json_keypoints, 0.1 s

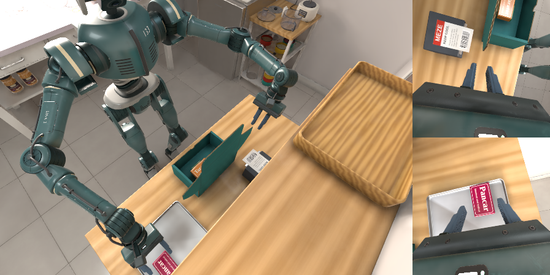R 665 -402 71, 59 -1 -81, 0 -100 1, 70. L 599 190 174, -1 -44 -90, -100 1 1, 23. Base. Camera 769 -320 837, -35 40 -85, 72 69 3
{"right": {"points": [594.9, -401.1, 168.2, 665.2, -357.0, 70.6, 665.0, -446.6, 71.1]}, "left": {"points": [599.6, 242.6, 281.4, 577.2, 190.1, 173.7, 619.8, 189.8, 173.5]}, "base": [0.0, 0.0, 0.000]}

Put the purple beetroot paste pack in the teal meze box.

{"right": {"points": [611.5, -400.8, 138.0, 681.9, -357.0, 40.5, 681.8, -446.6, 41.3]}, "left": {"points": [599.8, 242.8, 281.1, 577.4, 190.3, 173.5, 620.0, 189.9, 173.2]}}
